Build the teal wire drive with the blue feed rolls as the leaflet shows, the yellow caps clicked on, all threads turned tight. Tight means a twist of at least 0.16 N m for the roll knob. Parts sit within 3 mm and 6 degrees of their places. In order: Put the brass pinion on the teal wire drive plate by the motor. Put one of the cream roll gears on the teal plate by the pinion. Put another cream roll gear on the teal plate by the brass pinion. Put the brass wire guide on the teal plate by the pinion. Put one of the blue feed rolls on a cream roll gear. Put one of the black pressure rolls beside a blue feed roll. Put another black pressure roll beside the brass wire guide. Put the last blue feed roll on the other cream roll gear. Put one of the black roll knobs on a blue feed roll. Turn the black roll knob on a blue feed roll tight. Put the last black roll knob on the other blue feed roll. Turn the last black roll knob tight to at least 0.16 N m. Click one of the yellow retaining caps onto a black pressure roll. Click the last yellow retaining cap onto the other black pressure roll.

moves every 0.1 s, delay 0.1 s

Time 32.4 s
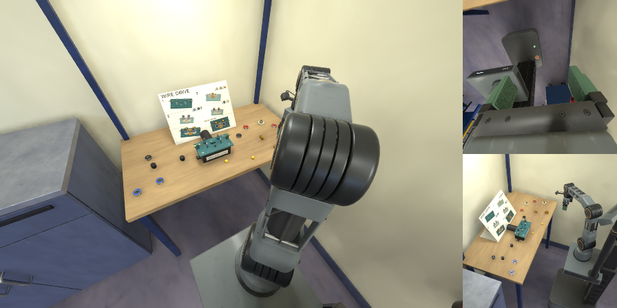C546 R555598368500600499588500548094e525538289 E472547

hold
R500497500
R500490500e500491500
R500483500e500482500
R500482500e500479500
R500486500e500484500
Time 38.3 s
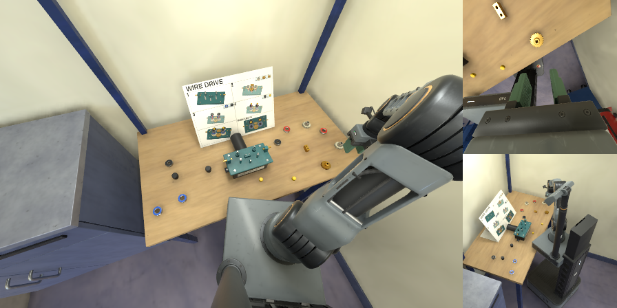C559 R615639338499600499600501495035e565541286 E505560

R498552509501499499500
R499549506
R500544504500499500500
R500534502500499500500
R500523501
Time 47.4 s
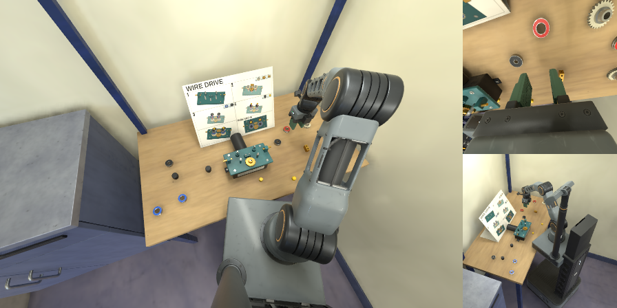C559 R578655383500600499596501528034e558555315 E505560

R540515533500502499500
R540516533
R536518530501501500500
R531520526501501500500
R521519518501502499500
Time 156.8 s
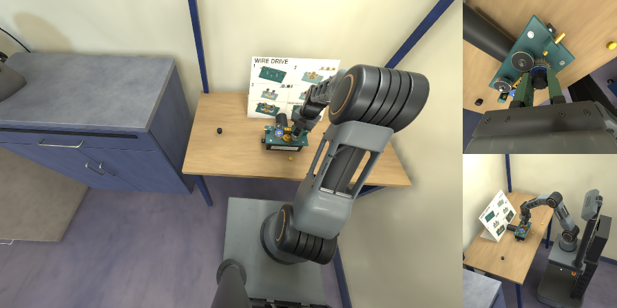C559 R576652371500600500568500427027e557549307 E505560

R499499500500546501500
R499499500500546501500
R499499500500546500500
R499499500500546501500
R499499500500544501500
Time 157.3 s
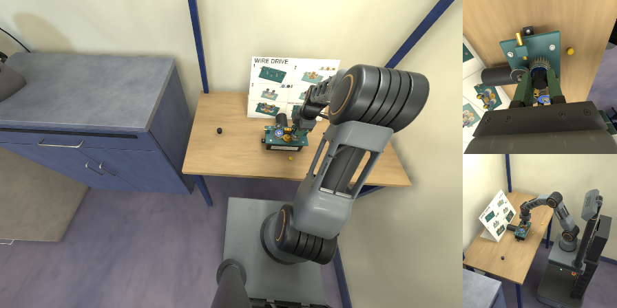C559 R576652371500600500487500401027e556549307 E505560

R499499500500536500500
R500499500500527501500
R500499500500524501500
R500499500500523500500
R499499500500523500500
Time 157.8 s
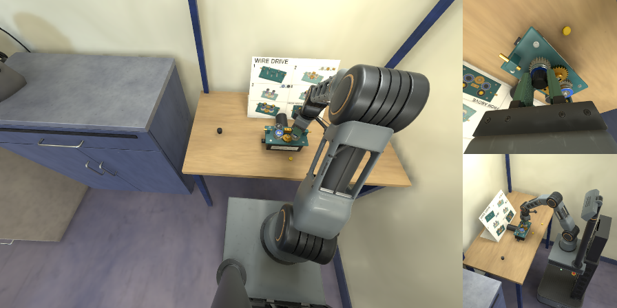C559 R576652371500600500434500425027e557549307 E505560

R499499501500521500500
R500499501500513501500
hold
R500499500500502500500
hold
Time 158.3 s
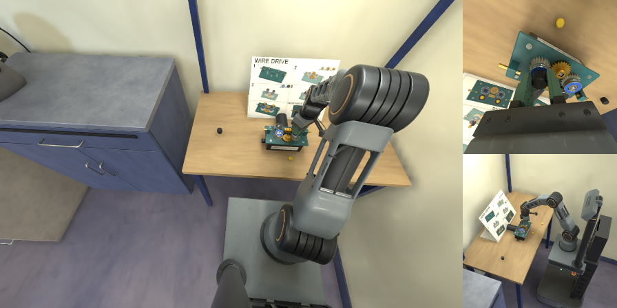C559 R576652371500600500418500443027e557549307 E505560

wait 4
R500498500
hold
hold
R500498500500506500500
R500498500500512500500
R500498500500514500500
R500498500500513500500
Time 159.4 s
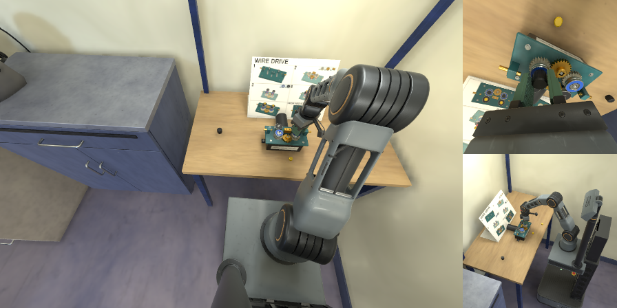C560 R576652371500600500413500450027e557549307 E505560

R500498500500508500500
hold
hold
hold
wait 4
R500498500500508500500
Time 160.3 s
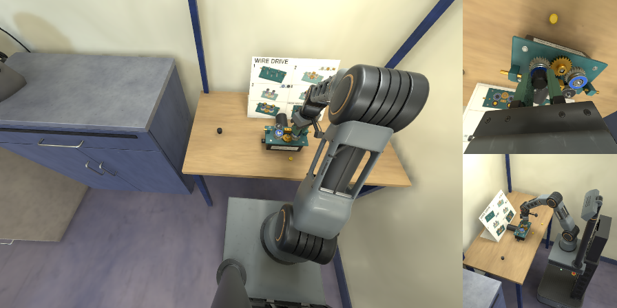C560 R575652371500600500408500460026e557549307 E505560

R500498500500515500500
R500498500500517500500
R500498500500517500500
R500498499500517500500
R500498499500517500500
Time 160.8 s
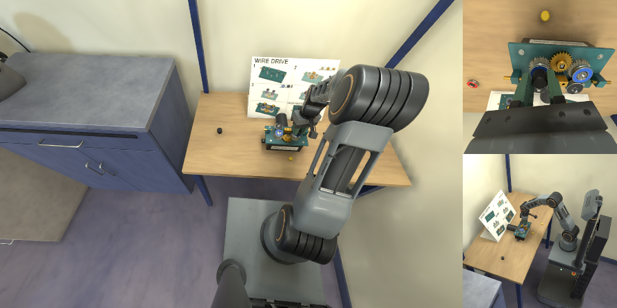C560 R575652371500600500401500484027e557549307 E505560

R500499499500511500500
R500499500
hold
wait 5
R500500500500509500500
R500500500500515500500
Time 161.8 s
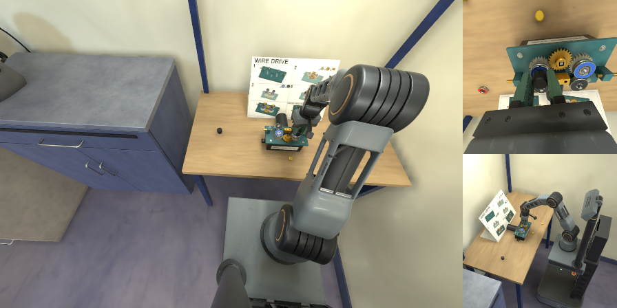C559 R576652371500600500400500496027e557549307 E505560

R500500500500511500500
hold
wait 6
R500501500500500500510
R500501500500500500509
hold
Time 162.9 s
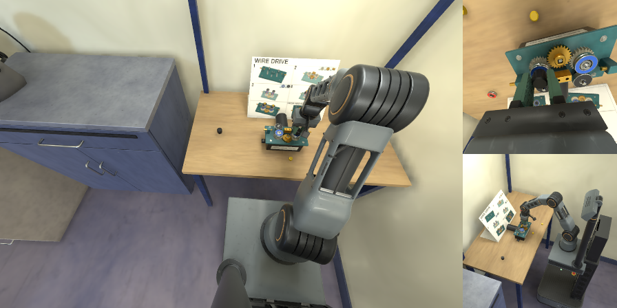C559 R576652371500600500401500510026e557549307 E505560

hold
hold
hold
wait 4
R500499500500482500500
R500499500500463500500
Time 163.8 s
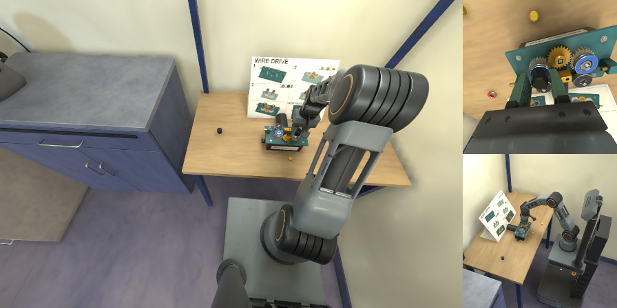C559 R576652371500600500400500507035e557549307 E505560

R500500500500456500500
R500500500500455500500
R500500500500455500500
R500500500500456500500
R500500500500456500500
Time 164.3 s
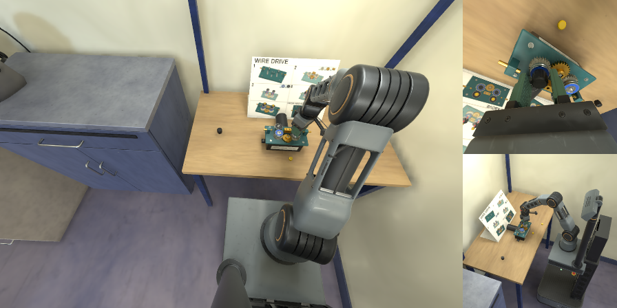C559 R575652371500600500428500430035e557549307 E505560

R500500500500456500500
R500500500500456500500
R500500500500458500485
R500500500500472500500
R500500500500486500500
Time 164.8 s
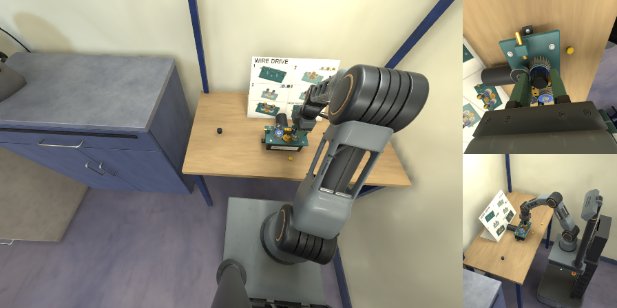C559 R575652371500600500500500400035e557549307 E505560

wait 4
R500500500500500500493
hold
hold
R500500500500509500500
R500500500500519500500
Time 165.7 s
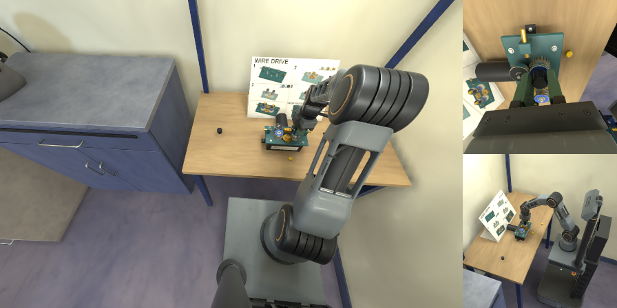C559 R575652371500600500506500400027e557549307 E505560

R500500500500524500500
R500500500500523500500
R501500500500517500504
R501500500500512500500
R500500500500510500500
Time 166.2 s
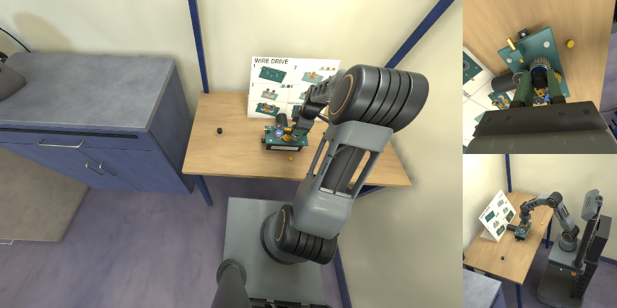C559 R576652371500600500471500404026e557549307 E505560

R500500500501509500500
R500500500501509500500
R500500500500509500500
hold
hold
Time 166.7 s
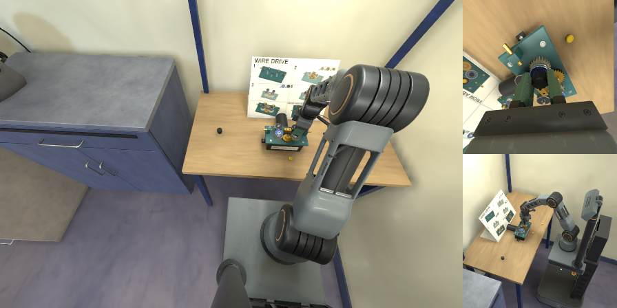C559 R575652371500600500458500409027e557549307 E505560

R500500500500501500511
hold
hold
hold
hold
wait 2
